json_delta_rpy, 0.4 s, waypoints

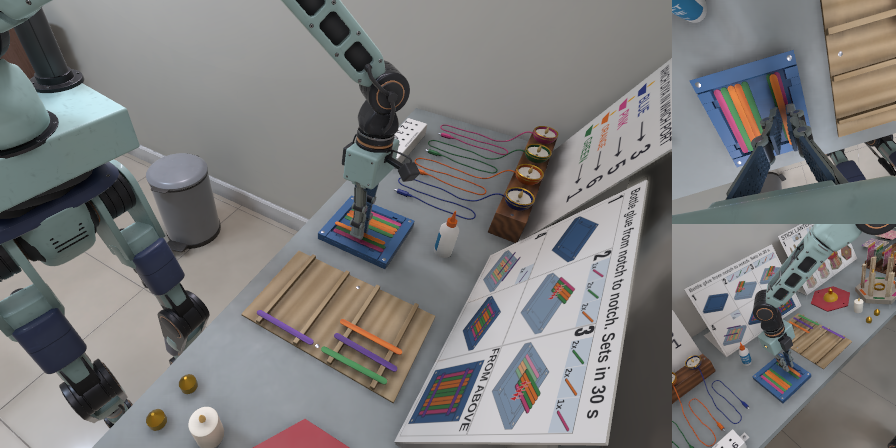R 460 373 46, 1 -11 -99, 12 -99 11, 9. Base. Camera 762 -125 606, -42 58 -69, 79 61 3

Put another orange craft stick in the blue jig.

{"arm": {"position": {"x": -1.6, "y": 16.5, "z": -12.3}, "rotation": {"roll": -0.2, "pitch": -0.2, "yaw": -0.1}, "grip": 0.05}, "base": {"forward": 0.0, "left": -0.1, "turn_left": 0.0}}
